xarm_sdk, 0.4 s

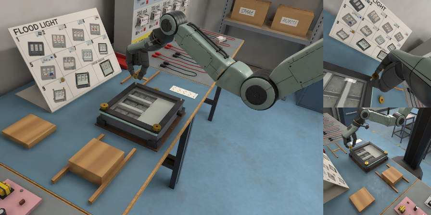R 767 -16 106, 0 0 -100, 100 -9 0, 8, tips 20 38 148, 21 77 150, 9 53 76, -14 51 68. Base. Camera 219 690 576, 42 -71 -57, -81 -58 13
arm.set_servo_cartesian([766.6, -16.0, 106.4, -179.9, 0.1, 84.9])
arm.set_gripper_position(60)
arm.move_thumb(19.6, 37.6, 148.0)
arm.move_index(20.7, 76.5, 149.6)
arm.move_middle(8.5, 53.1, 76.3)
arm.move_ring(-13.7, 51.0, 67.8)
base.move(0.0, 0.0, 0.0)

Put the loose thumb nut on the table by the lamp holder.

arm.set_servo_cartesian([767.9, -16.6, 106.9, -179.9, 0.1, 84.9])
arm.set_gripper_position(0)
arm.move_thumb(21.1, 50.8, 144.5)
arm.move_index(22.7, 62.6, 145.6)
arm.move_middle(8.5, 53.2, 76.2)
arm.move_ring(-13.7, 50.6, 68.1)
base.move(-0.1, 0.0, 0.0)
